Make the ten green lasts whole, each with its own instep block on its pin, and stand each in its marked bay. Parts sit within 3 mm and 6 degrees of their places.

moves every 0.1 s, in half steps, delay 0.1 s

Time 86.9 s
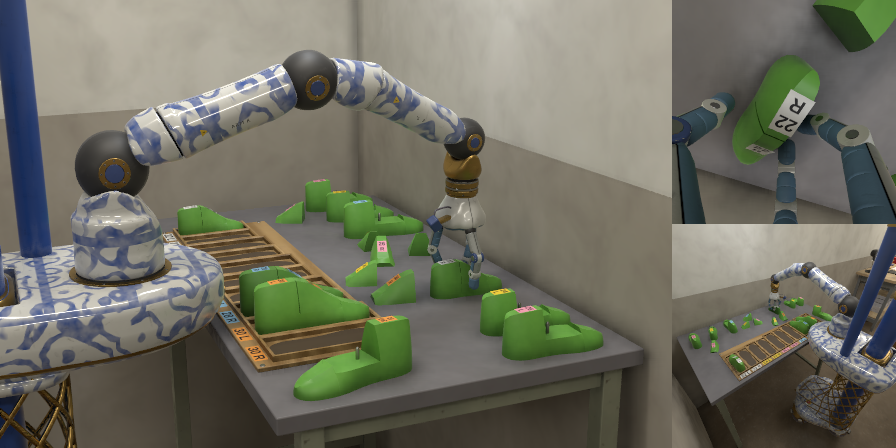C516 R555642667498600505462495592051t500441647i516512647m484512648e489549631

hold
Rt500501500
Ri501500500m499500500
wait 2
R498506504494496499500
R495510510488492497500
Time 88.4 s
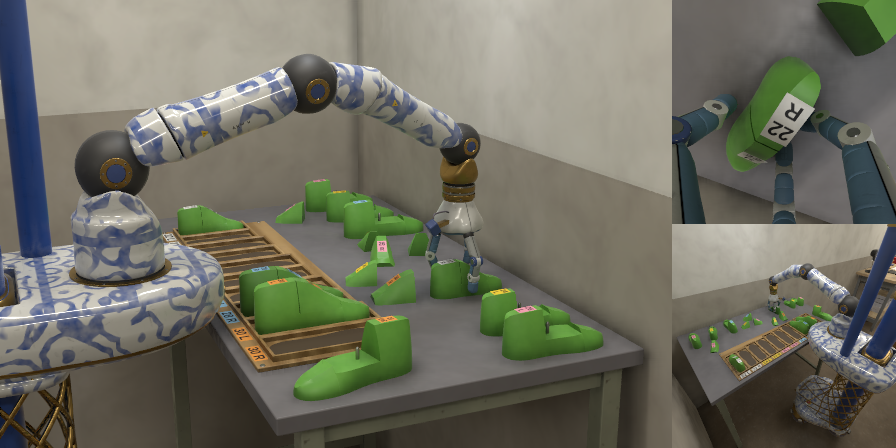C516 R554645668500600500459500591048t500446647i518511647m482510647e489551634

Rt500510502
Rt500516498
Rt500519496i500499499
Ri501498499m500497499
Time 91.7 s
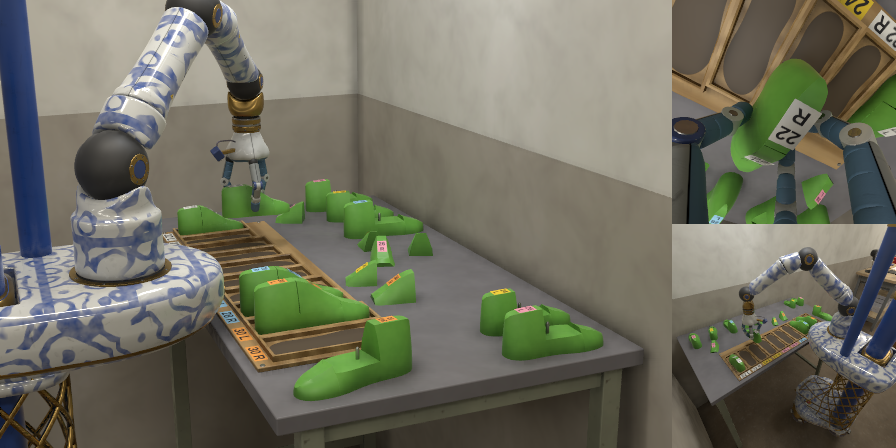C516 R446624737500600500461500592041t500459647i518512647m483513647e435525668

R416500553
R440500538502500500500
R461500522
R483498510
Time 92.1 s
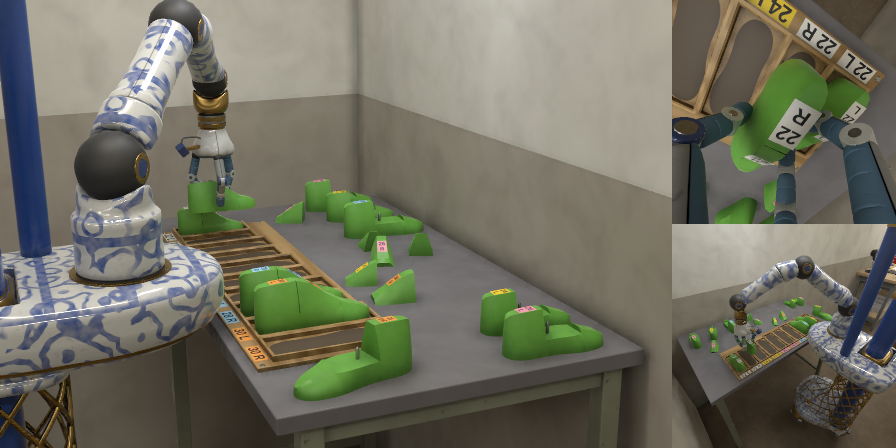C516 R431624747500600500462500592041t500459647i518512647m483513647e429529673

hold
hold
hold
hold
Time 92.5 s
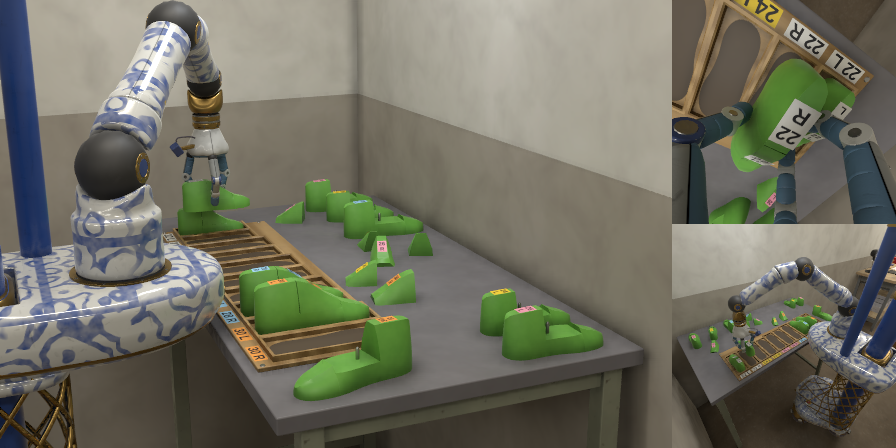C516 R429624748500600500461500592041t500459647i518512647m483513647e428530674

hold
R500510498502500498500
R500526496
R500552498502500498500
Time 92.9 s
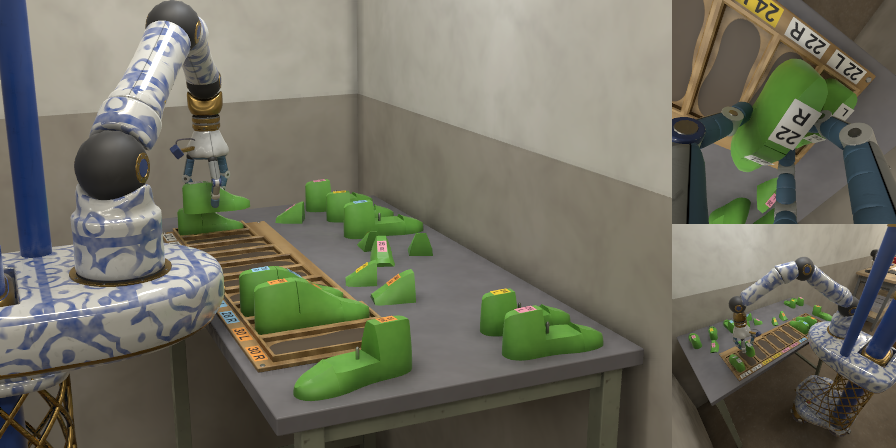C516 R429627748500600501461499592041t500459647i518512647m483513647e428531674

R500570498
R500560500
R500540500
R500526498
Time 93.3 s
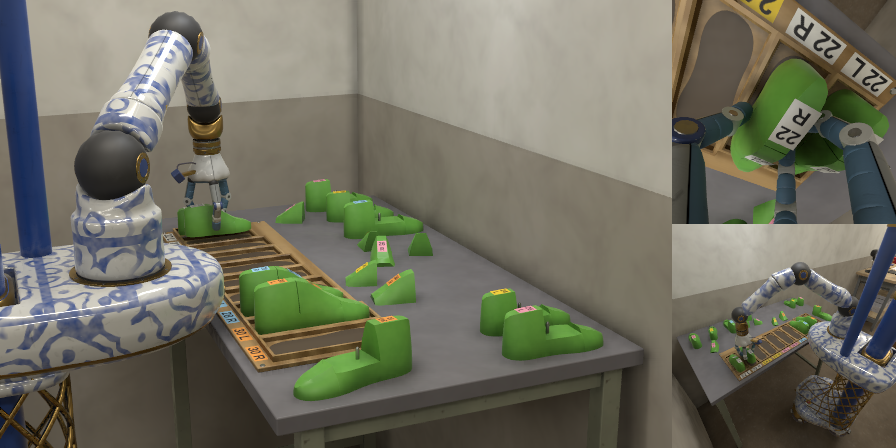C516 R429639748501600502461499592041t500459647i518512647m483513647e429536678

R500518498
R500512498
R500508500
hold
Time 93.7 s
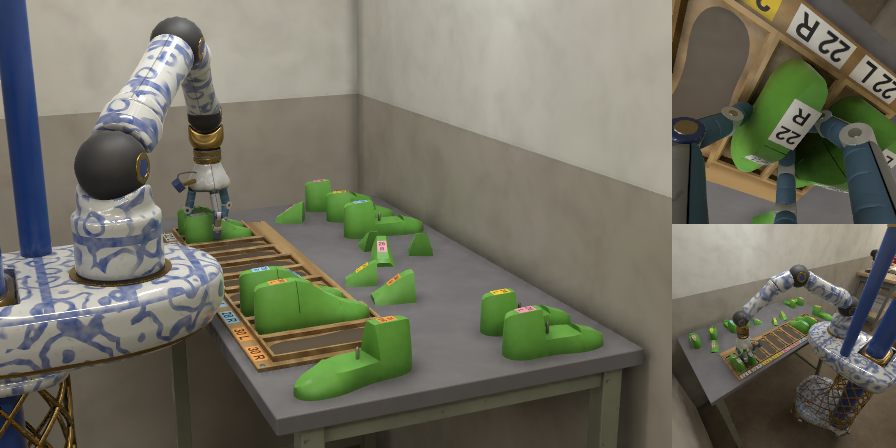C516 R429643748501600502461499592041t500459647i518512647m483513647e429538678

hold
Rt500492500i506503500m494503500
Rt500486500i505503499m495503499
Rt500484500
R500502500t500490499i506503500m494503500
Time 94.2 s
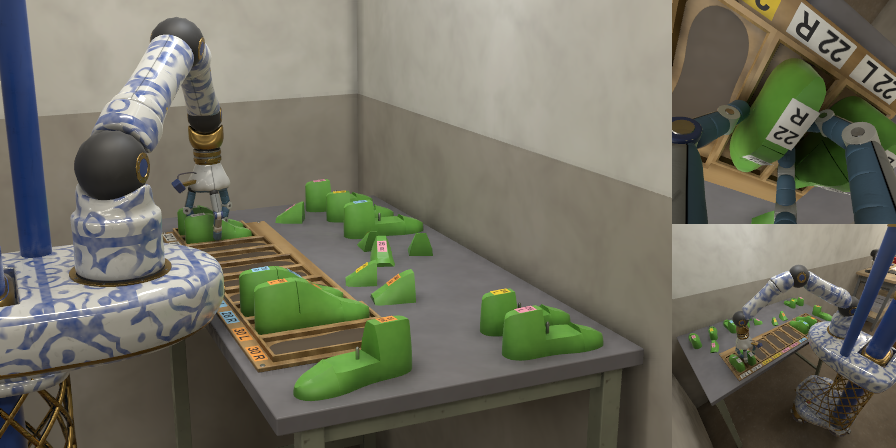C516 R429643748501600502461499592052t500449648i522514646m479515646e429538679

Rt500501499i506502500m494502500
Rt500507499i504501500m495501500
Rt500507500i502500500m497499500
hold
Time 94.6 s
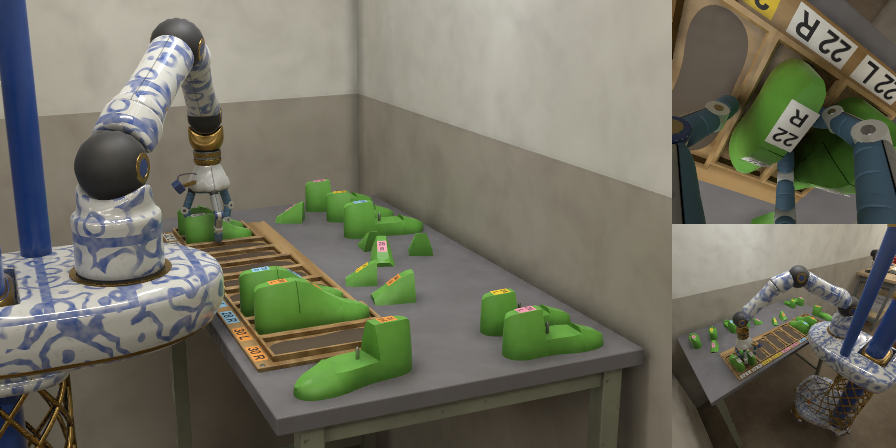C516 R429643748501600502461499592061t500448646i527516646m473517646e429538679

Rt500502500
hold
hold
R500468500
R500436500
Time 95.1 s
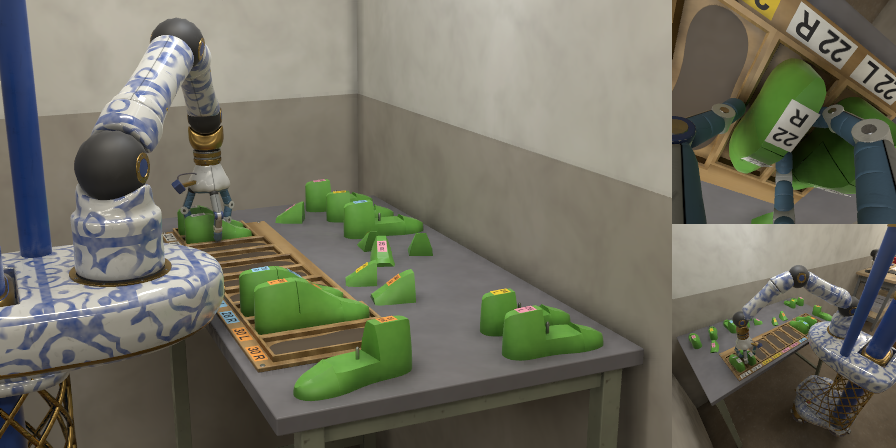C516 R429643748501600502461499592059t500451647i527516646m473516646e429537678

R502420496500502500500
R507426495500508502500
R518454484500522502500
R533484471500538500500
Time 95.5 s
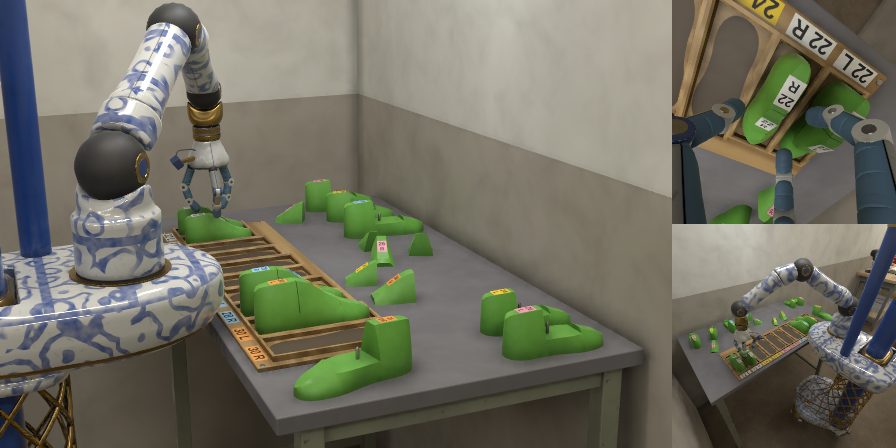C516 R429628748500600502464498593059t500451647i527516646m473516646e429530674

R549498457498556500500
R560500446498570500500
R566500443498578500500e501470474
R569498441498580500500
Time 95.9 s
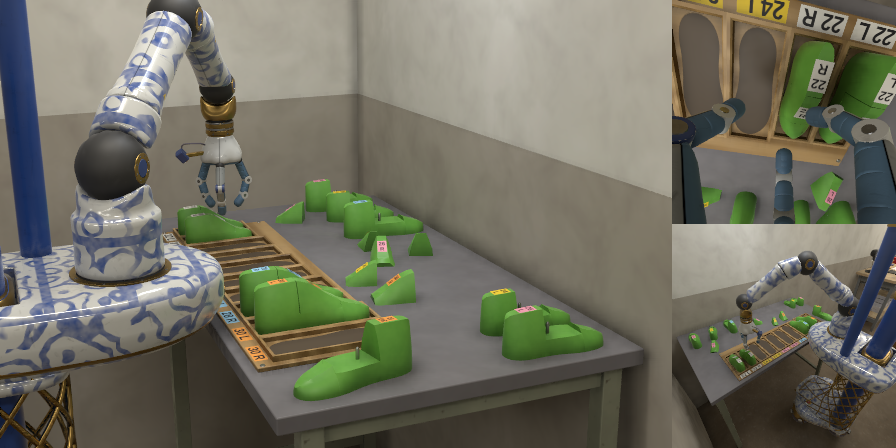C516 R441627737501600502510498599059t500451647i527516646m473516646e430522667

R567498441498578500500
R567500441500578500500
R569500441500578500500
R567500441498578500500
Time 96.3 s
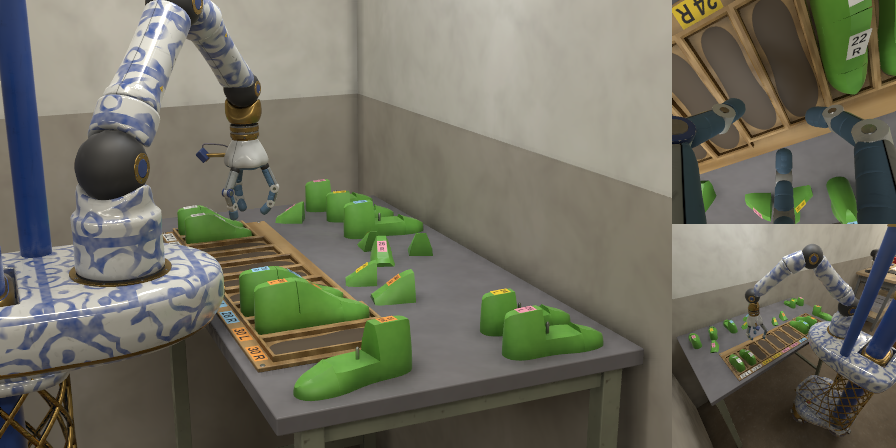C516 R455627725501600501564499577059t500451647i527516646m472516646e432517662

R567500441498580500500
R569498441498580500500
R569500439500578500500
R567500439500578500500
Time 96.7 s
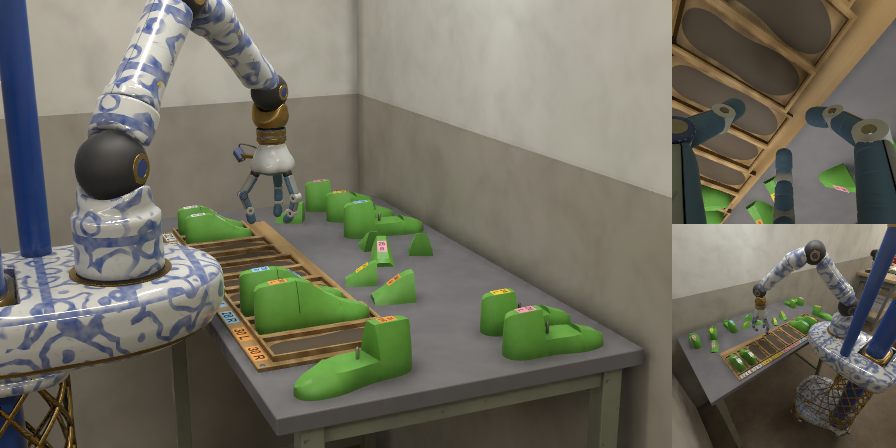C516 R470627712501600500596500527059t500451647i527516646m472516646e435515658

R567500441500578500500
R566500443498578500500
R569500441498578500500
R567500441500578500500
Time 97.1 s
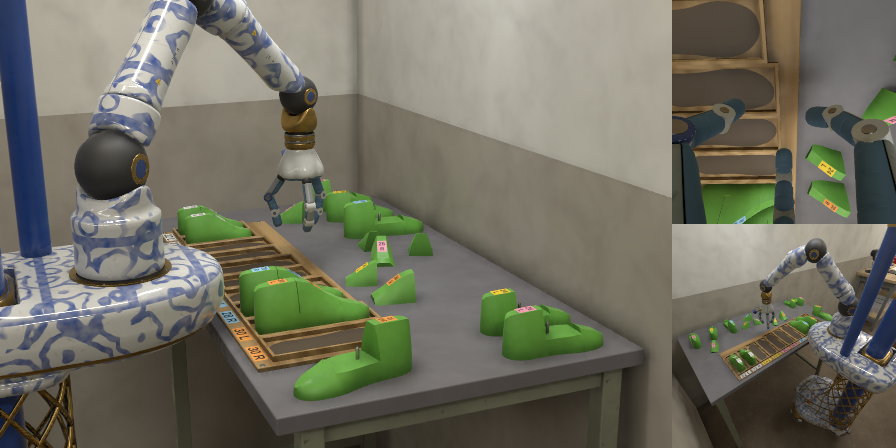C516 R485627699500600500595500468059t500451647i527516646m472516646e438515656

R567500439500578500500
R567500439500578500500
R567500441498578500500
R567502441498578498500
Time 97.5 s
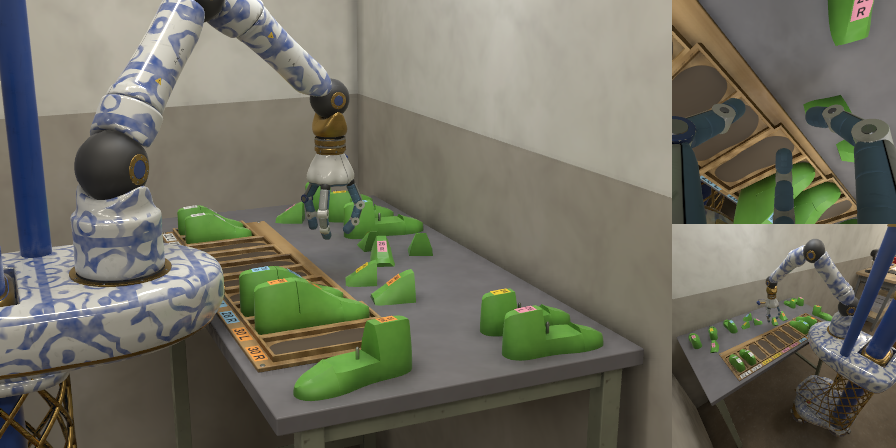C516 R499627686499600500561501421059t500451647i527516646m472516646e444516655

R562510444500574498500
R553520451500564498500
R540522464500546500500
R524520478500528500500
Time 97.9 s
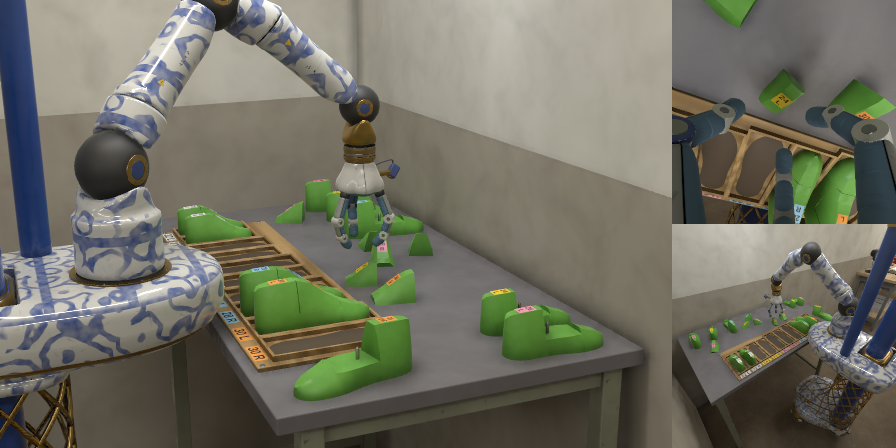C516 R512630675499600500514500401059t500451647i527516646m472516646e450521656

R511512489500514498500
hold
hold
hold
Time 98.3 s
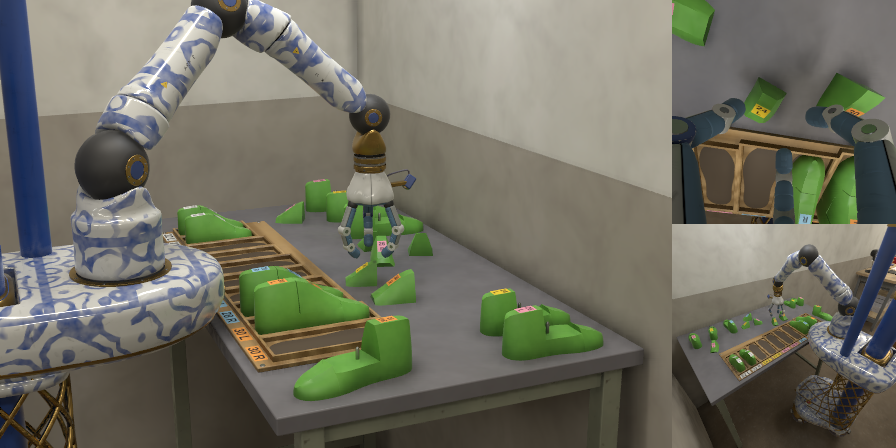C516 R514632673500600501504501400059t500451647i527516646m472516646e451522656

Rt500489500i495497501m505497501
hold
Ri495497501
Ri495497501m505497501
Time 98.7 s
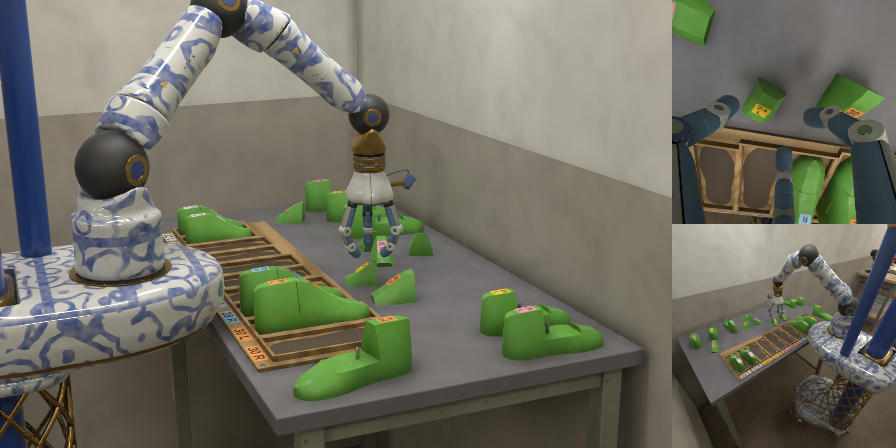C516 R514632673500600501504501400060t500443647i525514647m475514647e451522656

Ri495497501m505497501
Ri495497501m505497501
Ri494497500m506497500
Ri493496499m507496499
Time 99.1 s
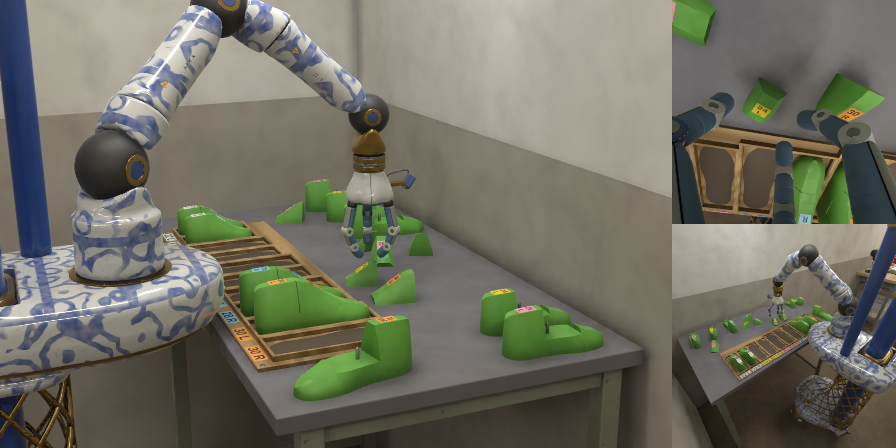C516 R514632673500600501504501400052t500440647i518511649m481511649e451522656

Ri493496498m508496498
hold
Ri497498499m503498499
hold
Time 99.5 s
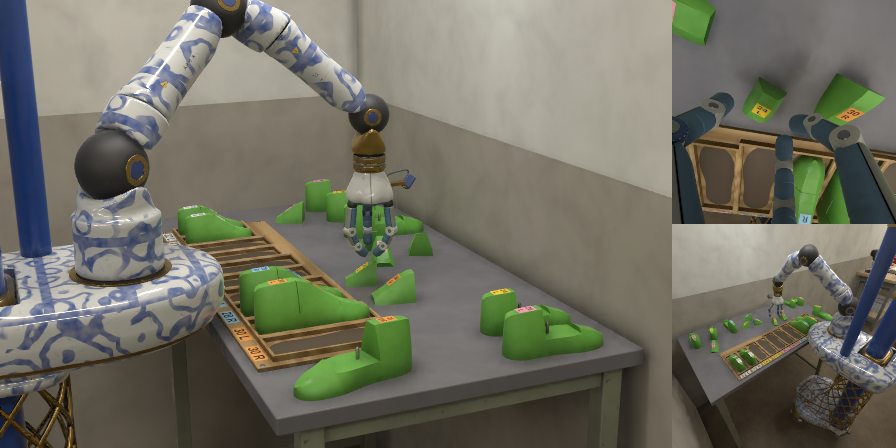C516 R514632673500600501504501400041t500440647i511506647m489507647e451522656

R500502500
R500516500
R500534500
R500554500e514530522
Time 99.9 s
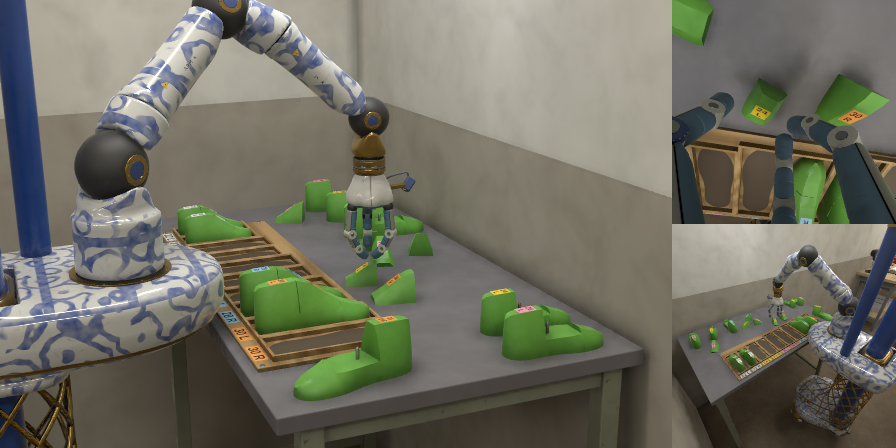C516 R514634673500600501504501400040t500440647i510506647m490506647e451522657

R500566498e518536522
R500554500e517530514
R500534500e511518507
R498516502e506508505
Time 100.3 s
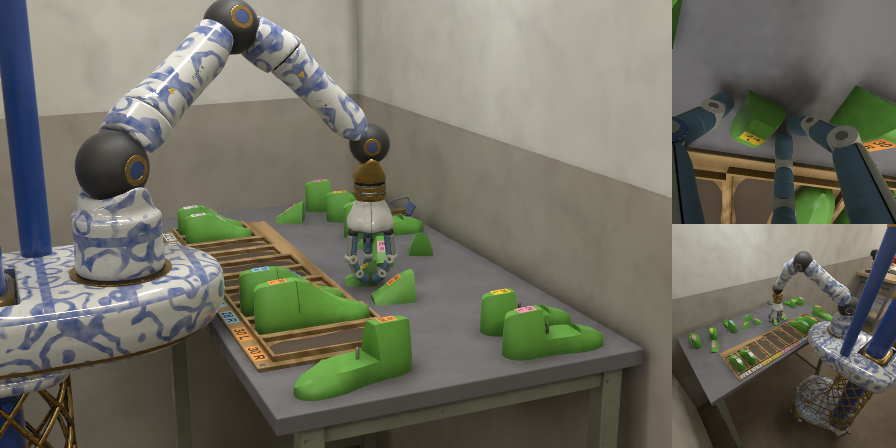C516 R514646673500600500504500400040t500440647i510506647m490506647e455529661

Re502502500
hold
hold
hold
hold
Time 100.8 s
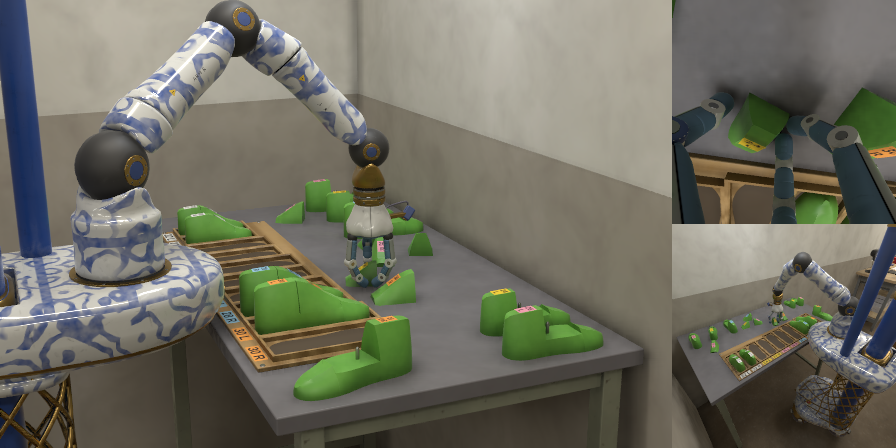C516 R514647673500600501504501400040t500440647i510506647m490506647e456530661

Rt500517500
Rt500509503
Rt500513501
Rt500517498
Rt500520496
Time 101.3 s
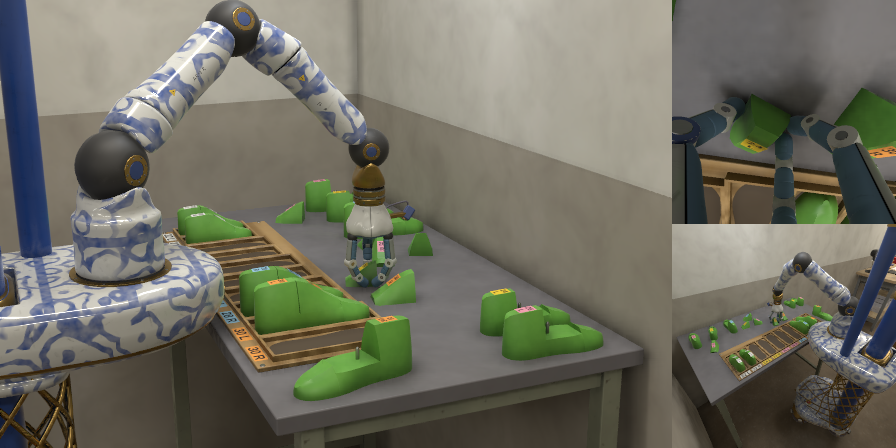C516 R514647673500600501504501400032t500453648i510506647m490506647e456530661

Rt500520496
Rt500519495i500494499m501494499
Rt500519495i499490498m501490498
Rt500519495i497489497m503488497
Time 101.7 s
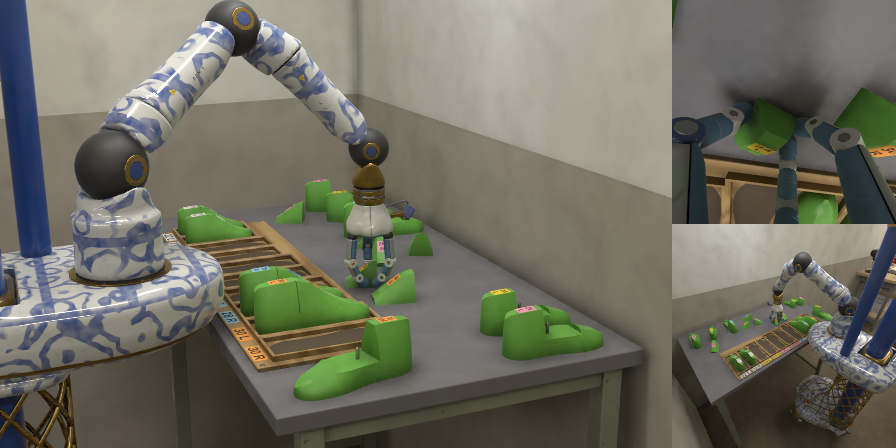C516 R514647673500600501504501400031t500460647i510511648m490511648e456530661

Ri495488495m505487495
Ri494487495m506487495
hold
R502496498
R507472495498490500500
R513440491498478500500
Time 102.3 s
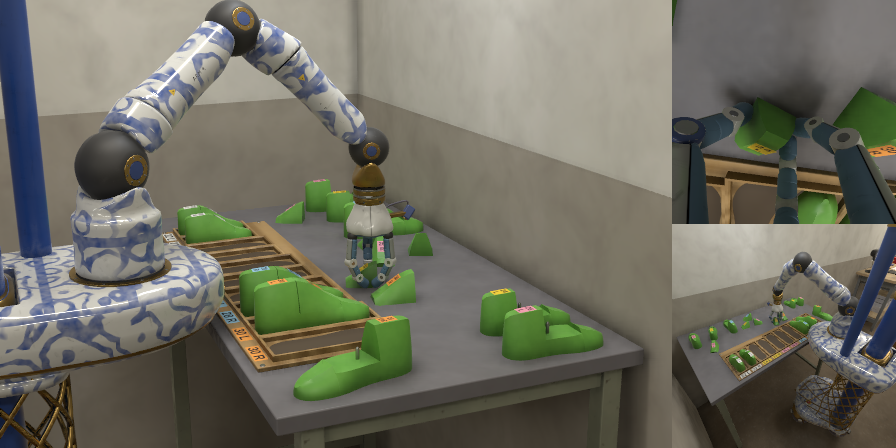C516 R514646673500600500505500400030t500460647i510511648m490511648e455529660

R524416480500460500500
R537408470500442500500
R544436463498428502500
R548470461498422502500
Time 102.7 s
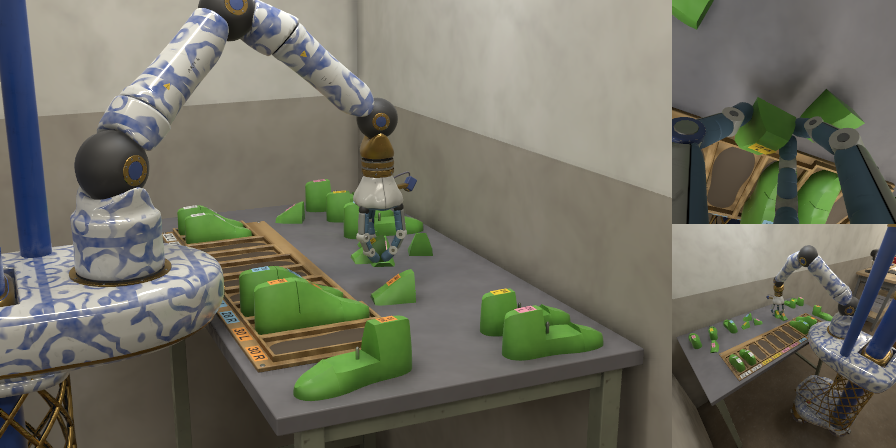C516 R519631669501600500533500406030t500460647i510510648m490511648e455522654

R551492459498420500500
R551498459500418500500
R549500459500418500500
R549500459500418500500
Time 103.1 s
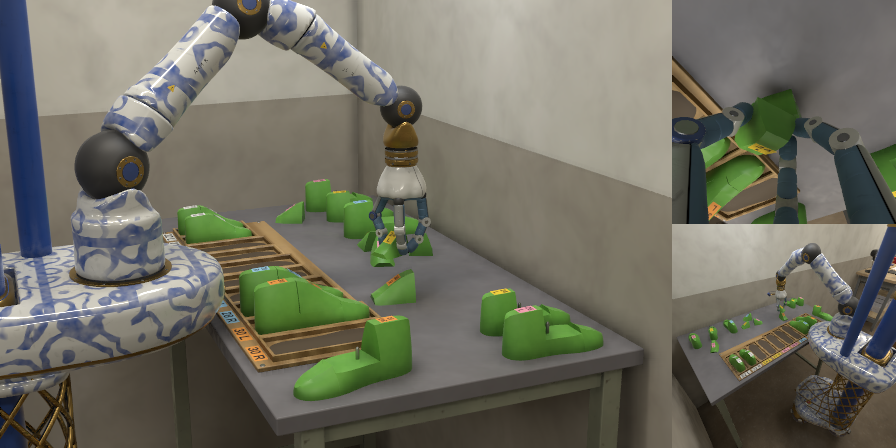C516 R531627659501600499585499447030t500460647i510510648m490511648e465522643

R549498459500418500500
R549498457500418498500
R551500457500418498500
R551500459500418498500
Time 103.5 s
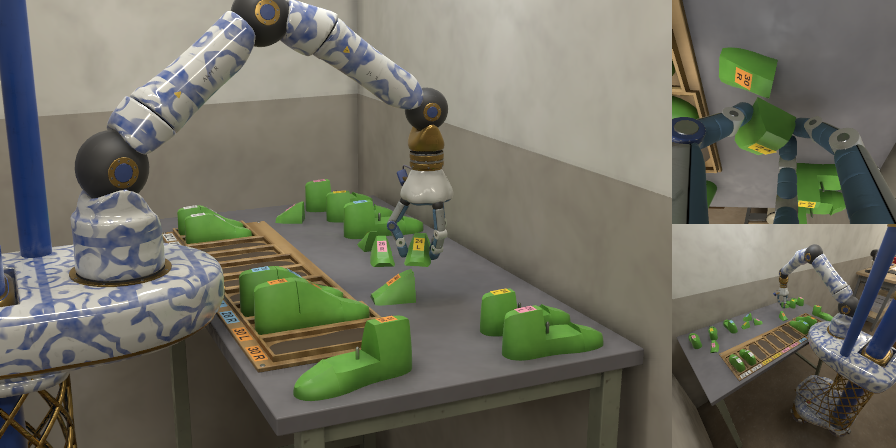C516 R540627651502600499600498498030t500460647i510510648m490511648e471524637

R549500459500418498500
R547500459500418498500
R549498459500418498500
R551500457500418498500
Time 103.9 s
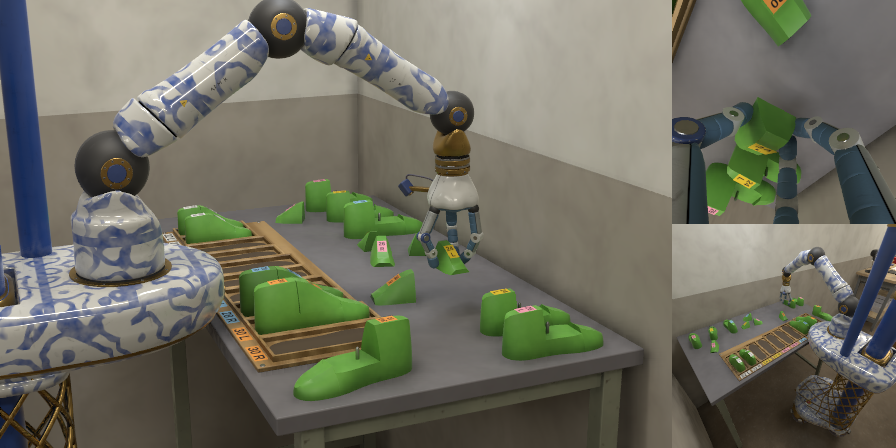C516 R551627643503600500583497556030t500460647i510510648m490511648e479528627

R551500457502418498500
R549498459502418500500
R549498459500418500500
R549500459500420498500
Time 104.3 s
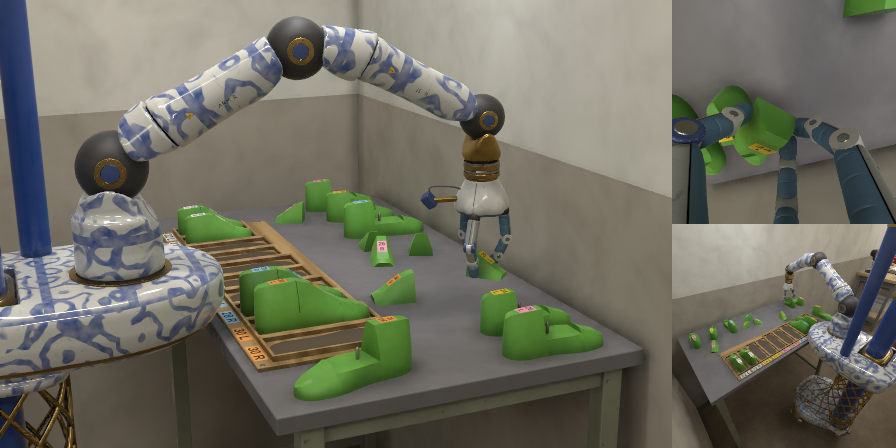C516 R563627633502600503528497596030t500460647i510510648m490511648e488539615

R544500461502426498500
R540500466502432498500
R529502475500450498500
R518502486500470500500
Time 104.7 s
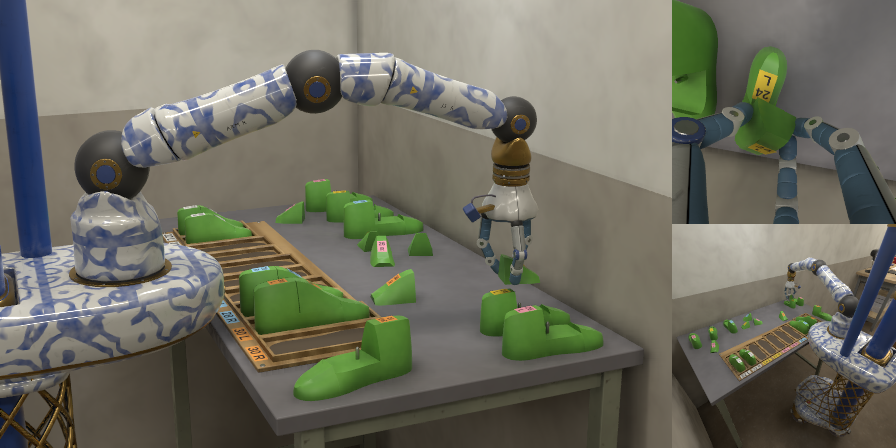C516 R573627625500600504475496597030t500460647i510510648m490511648e494551610

R509500493500486500500
hold
hold
hold
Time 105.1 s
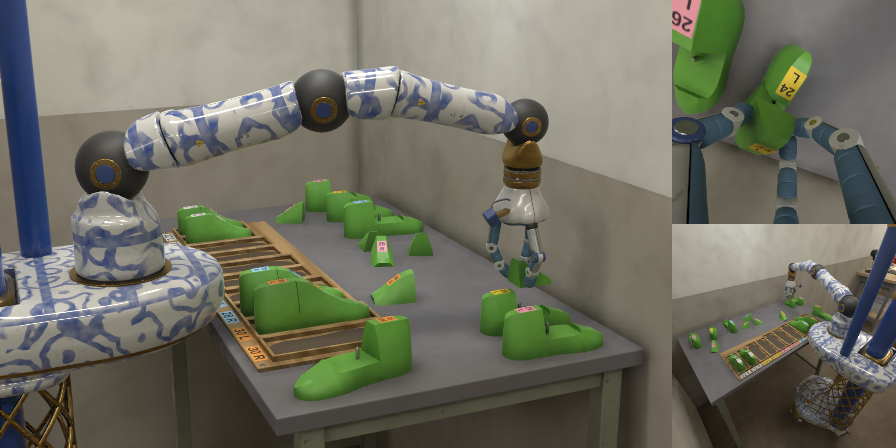C516 R574627623500600504466496594030t500460647i510510648m490511648e495554610

R502514502
R504528504
R504532502
R500528500
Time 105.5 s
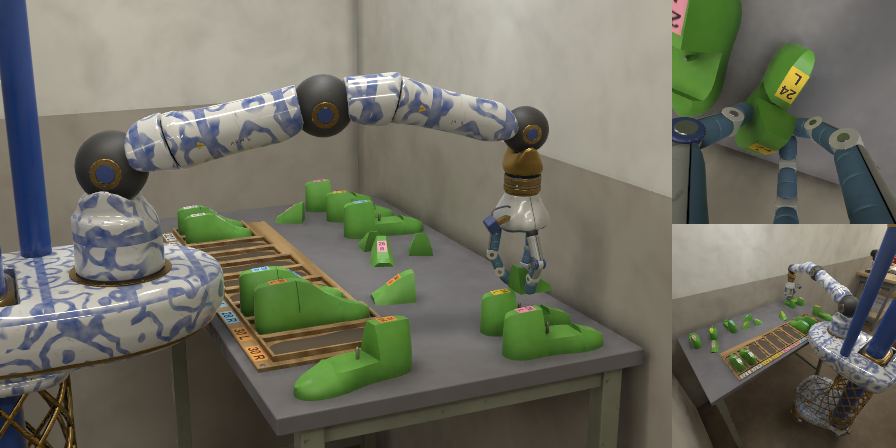C516 R575631624500600504466496594030t500460647i510510648m490511648e495556610

R498516500
hold
hold
hold
R500500500
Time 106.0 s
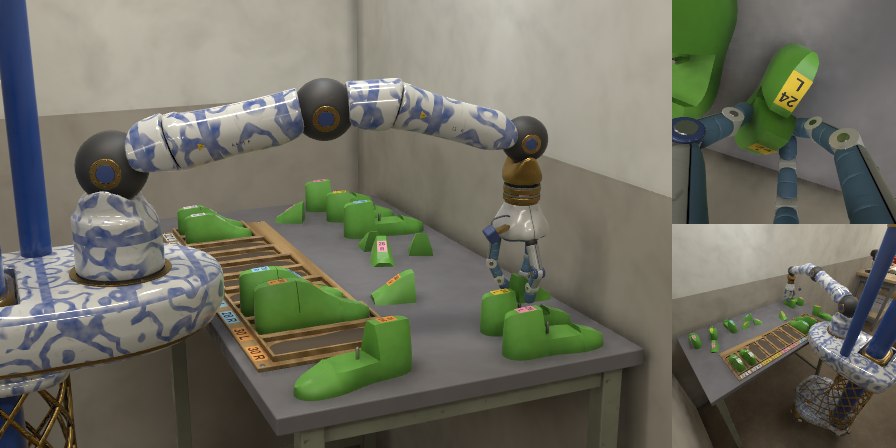C516 R575634624500600504466496594030t500460647i510510648m490511648e496558610

R498502500
R498508498
R498512498
R498518498
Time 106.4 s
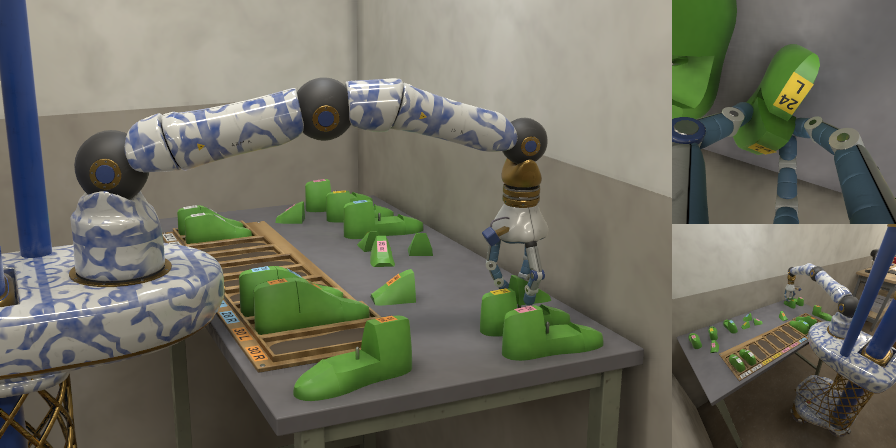C516 R574636624500600504466496594030t500460647i510510648m490511648e496558610

R500518500
R500518500
R500518500
R500514500
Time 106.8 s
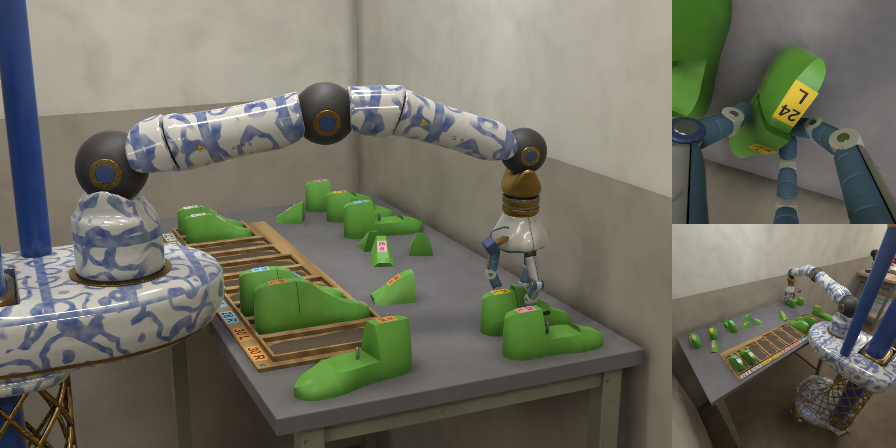C516 R574640624500600504466496594030t500460647i510510648m490511648e496560610

R500508500
hold
hold
Rt500483501i505503500m496503500
Rt500484501
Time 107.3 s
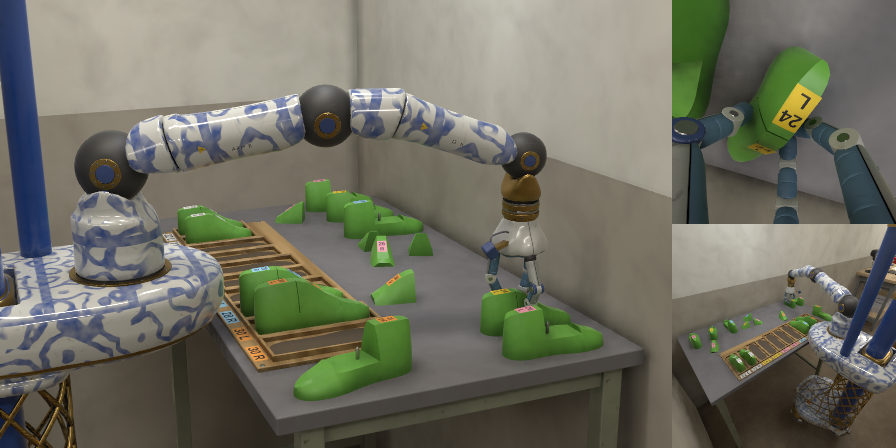C516 R574641624500600504466496594031t500458648i510510647m490510647e496560610

Rt500485500i504503500m496503500
R500500500502500502500t500487498i505503500m495503500
Rt500494499i505501500m495501500
R500500500500500500500t500499499i505499500m495499500
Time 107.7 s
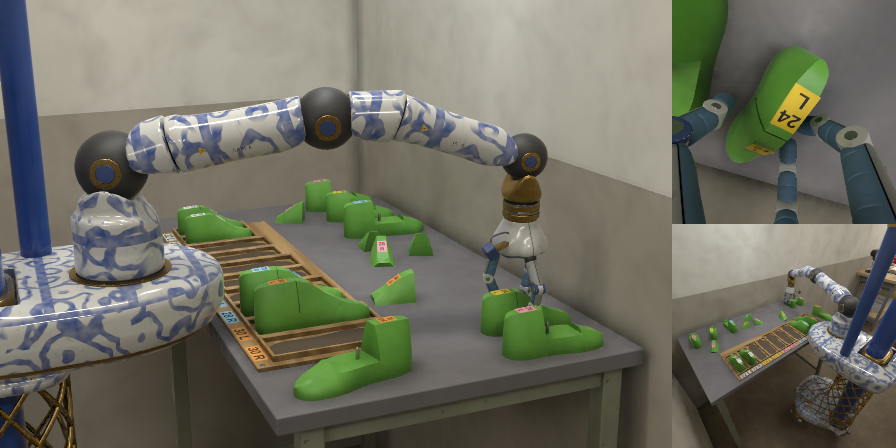C516 R574641624499600505466495594051t500440647i515513647m485514647e496561610

Rt500503500
hold
Rm499499499
Ri501499499m499499499
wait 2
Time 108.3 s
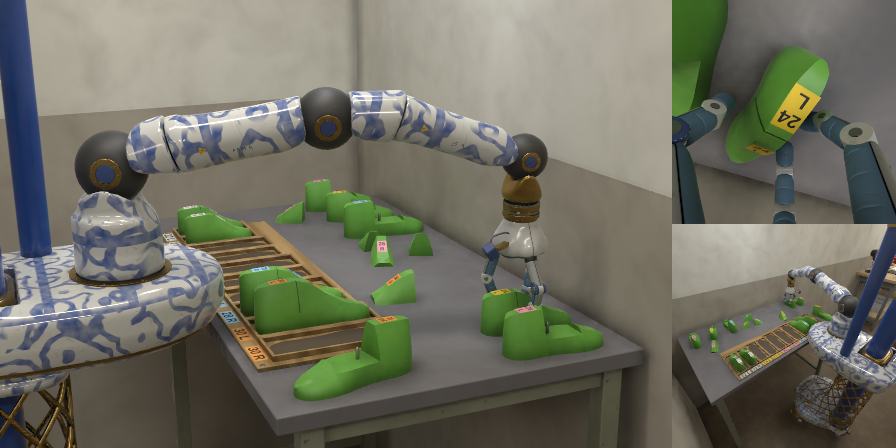C516 R574641624499600505466495594053t500442647i519512647m481511646e496561610

R495506506494498499500
R493512509488494499500
R495516506
R500516502
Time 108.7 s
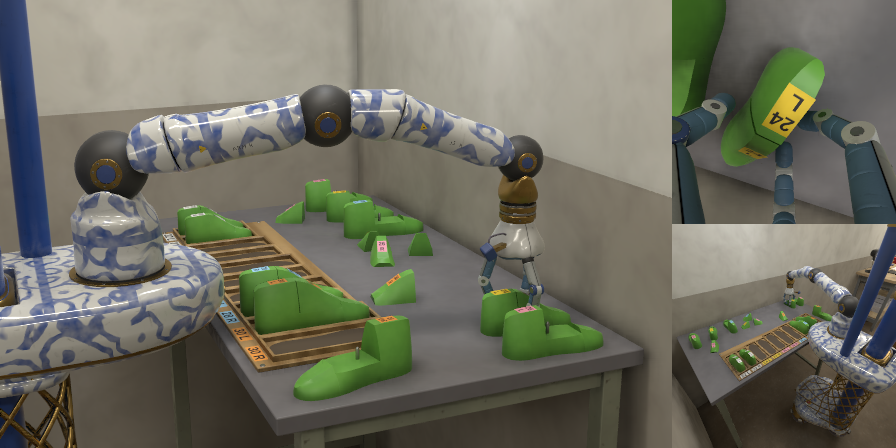C516 R573643625500600500464500593053t500442647i520511646m481511646e496560612

R500510498
hold
hold
Rt500513499
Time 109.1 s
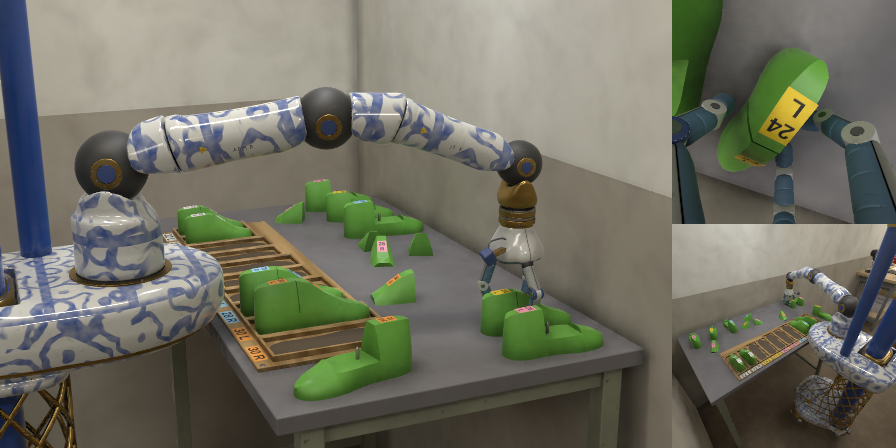C516 R574644625500600499464500593053t500442647i520511646m481511646e496561612

Rt500516501
R500500500t500509502
Rt500516499
Rt500519497m499499500
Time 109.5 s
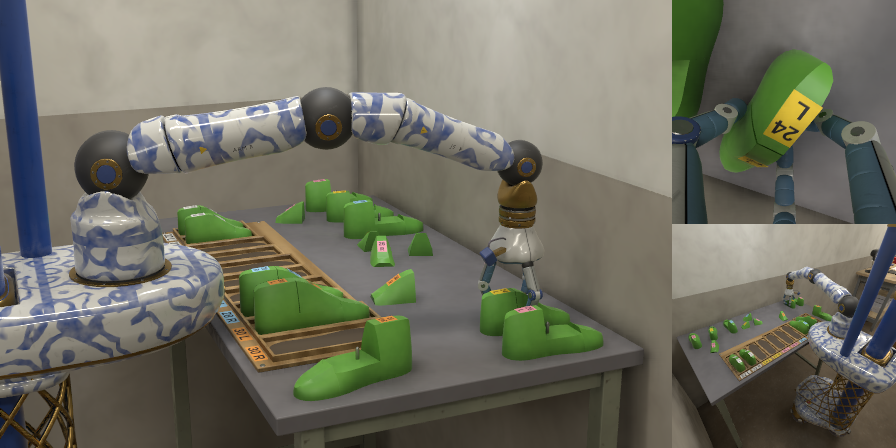C516 R574644625500600499464501593046t500454648i520512646m480513647e496562612

Ri500498501m499497500
Ri500495500m499494500
Ri500491500m499490499
Ri500489499m501489499
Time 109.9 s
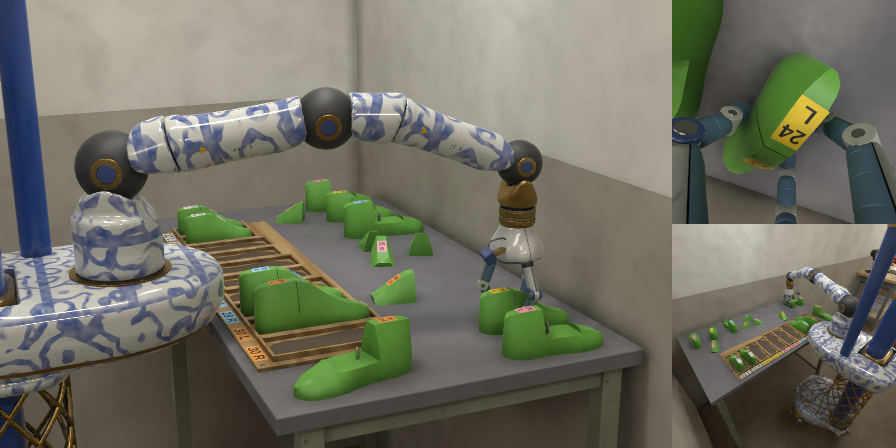C516 R574644625500600500464500593045t500458648i520515647m480515647e496562612

Ri499488498m503488498
hold
hold
R489474509
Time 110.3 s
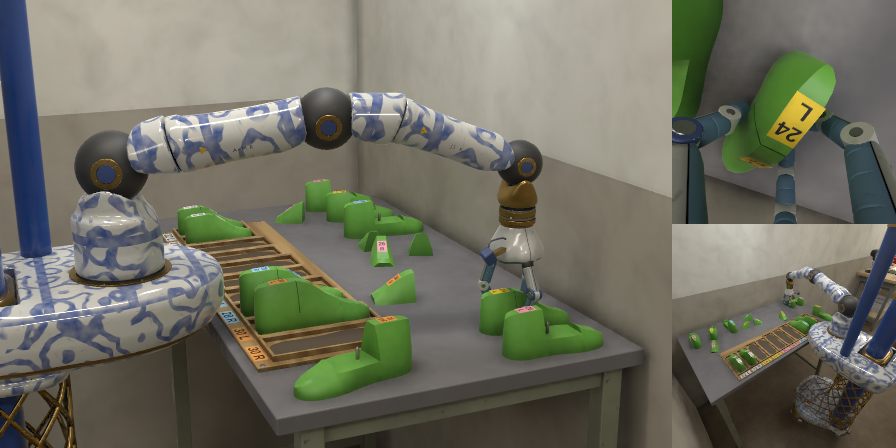C516 R574644625500600500464500593045t500456648i520512647m481513647e496562612

R476442522
R452406539
R430390557
R414408569500498500500
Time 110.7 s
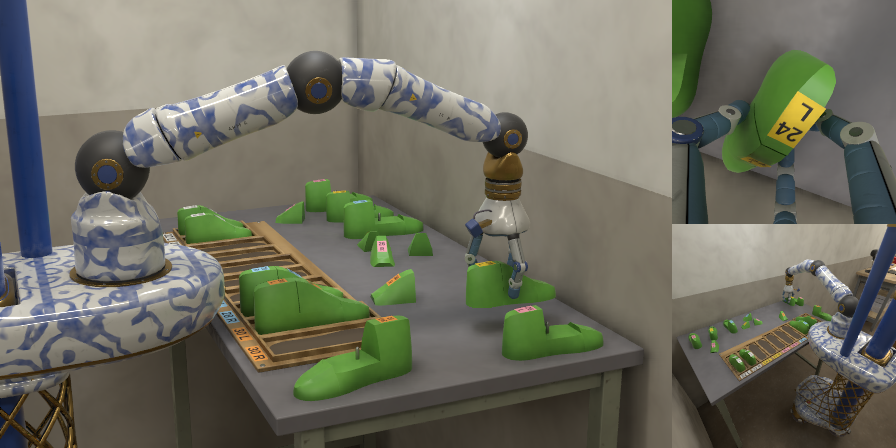C516 R564628632500600500464500593045t500456648i520512647m481513647e489540614

R408440575e438404534
R405472578500498502500
R403488578
R403496578500498502500
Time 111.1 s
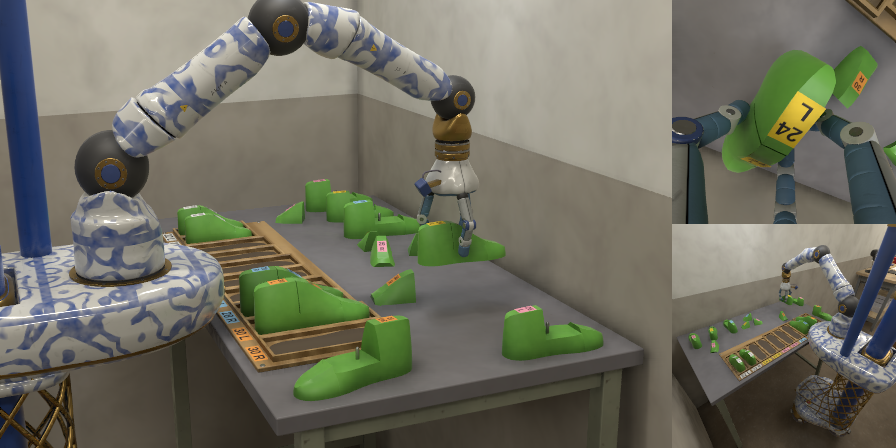C516 R543621649501600500463501593045t500456648i520512647m481513647e476523621

R403498576
R403498576500498502500
R403496576
R403496576
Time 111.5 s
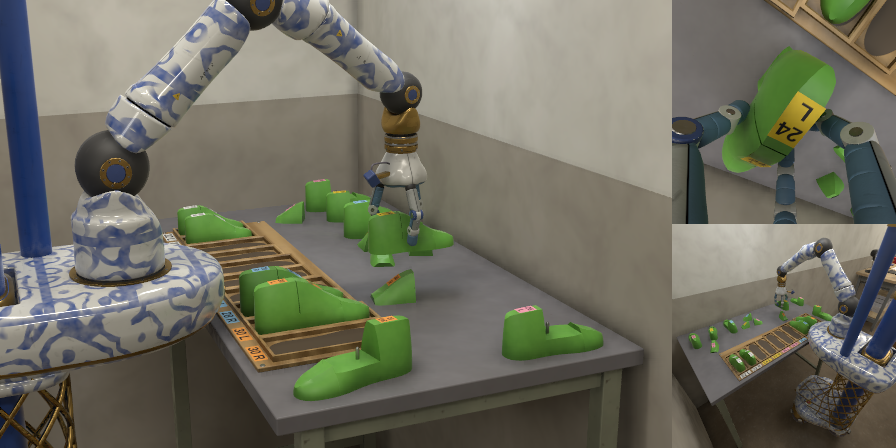C516 R523621665501600500462501592045t500456648i520512647m481513647e466515628

R403498578500498500500
R403498576
R406498574500498502500
R406498574
